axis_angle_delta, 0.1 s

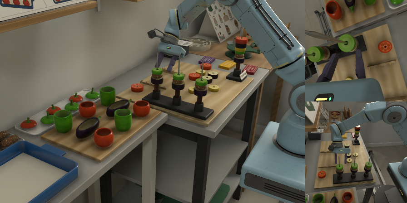R 604 -33 148, 8 60 -79, 99 -16 -2, 45. Camera -20 1098 636, 45 -78 -45, -86 -51 2

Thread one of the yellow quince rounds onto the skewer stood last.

position: -1.6 -4.0 -1.7; rotation: 0.32 0.51 0.80 7.7; gripper: 5.1
